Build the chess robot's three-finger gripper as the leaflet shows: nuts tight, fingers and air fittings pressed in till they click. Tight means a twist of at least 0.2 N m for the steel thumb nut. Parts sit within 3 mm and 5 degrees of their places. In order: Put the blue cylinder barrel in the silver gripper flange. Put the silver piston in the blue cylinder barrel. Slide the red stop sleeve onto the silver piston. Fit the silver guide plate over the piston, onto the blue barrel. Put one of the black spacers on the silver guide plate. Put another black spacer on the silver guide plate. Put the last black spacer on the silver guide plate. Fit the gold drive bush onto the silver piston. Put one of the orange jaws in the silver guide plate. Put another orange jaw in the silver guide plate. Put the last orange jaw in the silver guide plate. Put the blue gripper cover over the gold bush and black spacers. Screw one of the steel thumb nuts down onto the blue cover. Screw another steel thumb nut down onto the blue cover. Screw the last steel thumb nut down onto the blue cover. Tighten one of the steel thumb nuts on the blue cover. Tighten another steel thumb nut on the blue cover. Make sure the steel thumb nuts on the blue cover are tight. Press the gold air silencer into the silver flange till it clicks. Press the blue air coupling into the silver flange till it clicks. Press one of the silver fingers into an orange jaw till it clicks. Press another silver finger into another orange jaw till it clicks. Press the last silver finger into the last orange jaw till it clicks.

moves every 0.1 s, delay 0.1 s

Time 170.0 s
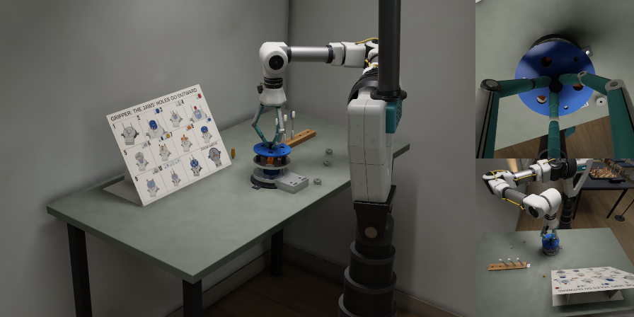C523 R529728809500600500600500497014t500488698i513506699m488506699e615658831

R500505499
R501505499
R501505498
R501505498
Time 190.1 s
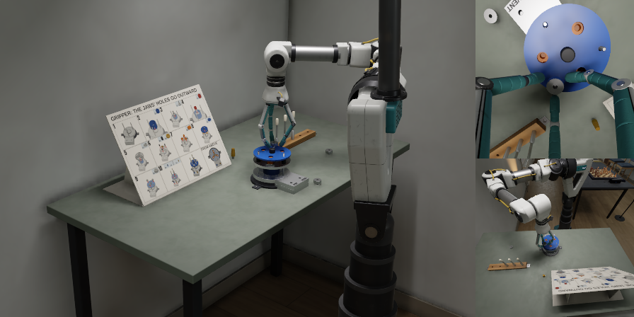C523 R532730822500600500405500531034t500477699i520512700m479512700e620658830

hold
R500498499500501500500t500505500i495496500m505497500
R500498499500502500500t500510500i491494500m509495500
R500498499500504500500t500503499i495497498m505497498
R500499499500506500500t500500501i498499500m501499500
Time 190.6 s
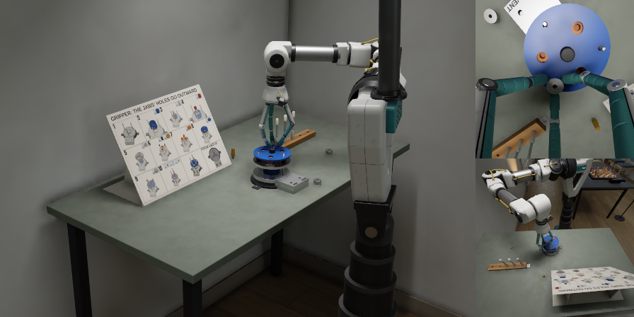C523 R532730822500600500405500532022t500483699i515509700m485508700e620658830

R500499499500511500500t500504499i495497498m504498499
R501499499500517500500t500509498i488493497m511494497
R501499498500529500500t500509497
R501498499500540500500t500509497i486494495m511493496
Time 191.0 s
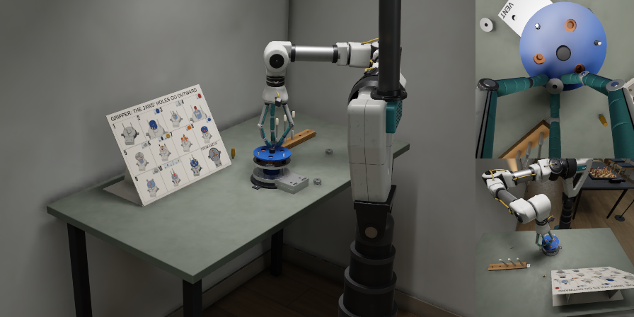C523 R532730822500600500411500546020t500483699i515507700m487508699e620658830

R500498499501553500500t500510497i485494495m511492496
R500498499501561500500
R500498499501566500500
R501498499500568500500
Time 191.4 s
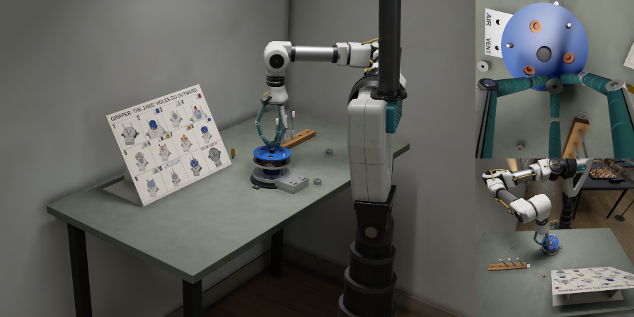C523 R532730822500600500454500589019t500483699i514507699m487508699e620658830

R501498499500568500500i485495495m512491495
R501498499500568500500
R501498499500568500500t500512496i483494494m514490494
R501498499500568500500t500510497i485495495m513491495
